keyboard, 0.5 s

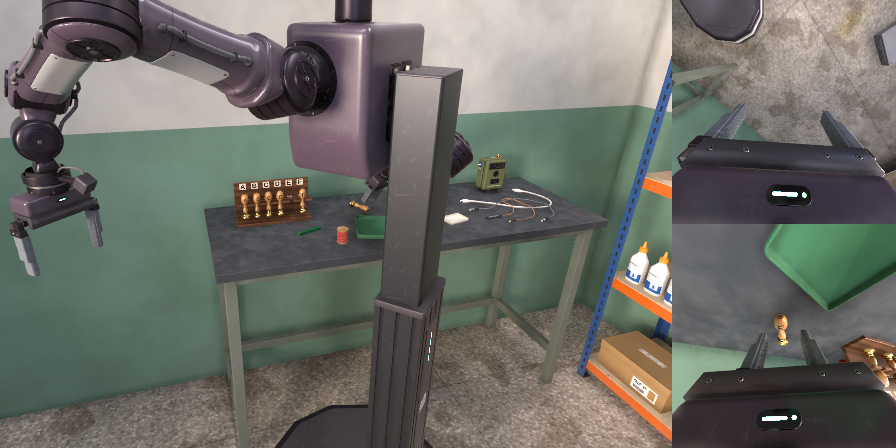R 135 618 1578, -36 86 36, -69 2 -73, 47. L -467 401 728, 0 100 0, -47 0 -88, 110. Base. Camera 684, 1 42 91, 100 -2 0

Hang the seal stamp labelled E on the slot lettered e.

R> a4 f20 w9 k1 e1 j1
